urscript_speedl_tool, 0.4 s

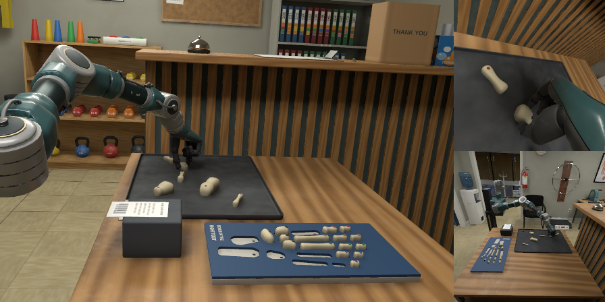R -116 389 1291, -1 100 -1, 60 1 80, 13, tips 15 28 124, 15 69 125, 6 43 73, -10 40 65, -21 39 59. Base. Camera 413, 1 26 97, 100 -6 0

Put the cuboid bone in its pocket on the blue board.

speedl(in_tool([-0.002, 0.002, 0.003, 0.00, 0.00, 0.00]), a=5)
rq_move(255)
set_thumb([0.001, -0.003, 0.002])
set_index([0.000, 0.000, 0.000])
set_middle([0.000, 0.000, -0.007])
set_ring([0.000, 0.000, -0.006])
set_little([0.001, -0.001, -0.005])
set_base([0.000, 0.000, 0.000])
